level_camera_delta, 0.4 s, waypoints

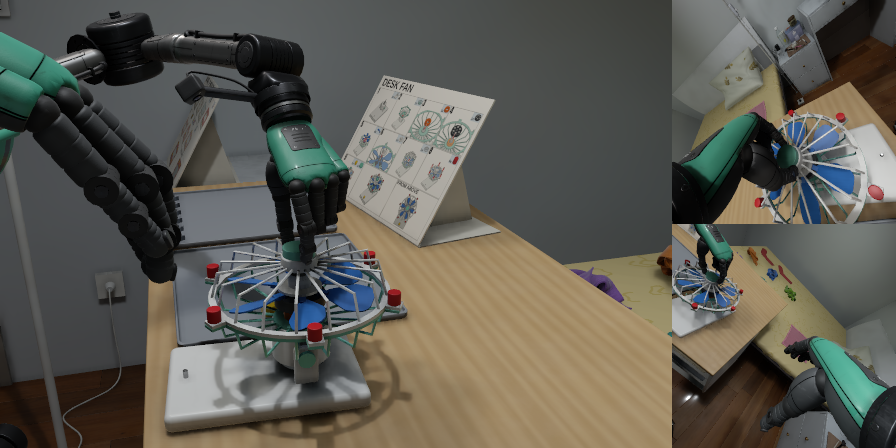R -151 120 274, 0 100 0, 92 0 40, 96, tips 15 -12 123, 21 106 124, 4 106 125, -13 107 122, -28 104 102. L -45 263 648, 0 100 0, -45 0 90, 20, tips 16 -23 124, 15 -70 126, 7 -45 67, -10 -42 60, -22 -41 54. Base. Camera 442, 0 34 94, 100 1 0

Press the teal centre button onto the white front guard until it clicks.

R501500500t500500500i500500500r500500500 L500498500500500500485t500489498i501511498m500500497r500499497l500499497 B500500500
